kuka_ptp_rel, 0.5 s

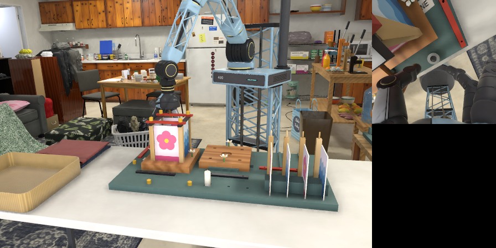R joints -10 42 -13 113 18 28 82, 658 -1 121, -2 0 -100, -14 -99 0, 61, tips 0 -44 176, 30 121 160, 0 40 178, -30 125 157. Torso joints 607. Base. Camera 1642 988 542, -71 -64 -27, -66 75 -3

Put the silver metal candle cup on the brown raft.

PTP_REL {A1 0.51, A2 0.94, A3 0.53, A4 -0.19, A5 0.38, A6 -1.01, A7 -0.53}
GRIP(60.4)
SET_index({index_x 0.0, index_y 1.3, index_z -0.4})
